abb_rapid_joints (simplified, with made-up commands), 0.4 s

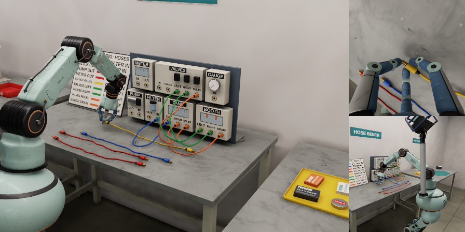R joints -10 45 76 23 51 84, 569 185 41, -3 33 -94, 0 -94 -33, 17, tips 0 -21 146, 15 5 146, -11 4 145. Torso joints 256. Base. Camera -787 -1092 748, 79 50 -35, 53 -85 1
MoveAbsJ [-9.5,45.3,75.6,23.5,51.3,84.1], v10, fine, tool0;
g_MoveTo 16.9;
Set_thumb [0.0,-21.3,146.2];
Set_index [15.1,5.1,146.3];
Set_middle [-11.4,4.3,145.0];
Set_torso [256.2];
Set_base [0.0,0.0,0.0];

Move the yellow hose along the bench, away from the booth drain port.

MoveAbsJ [-16.4,47.6,71.3,23.7,51.3,89.8], v300, fine, tool0;
g_MoveTo 2.0;
Set_thumb [0.0,-20.9,146.2];
Set_index [4.5,3.9,142.1];
Set_middle [0.3,2.8,139.2];
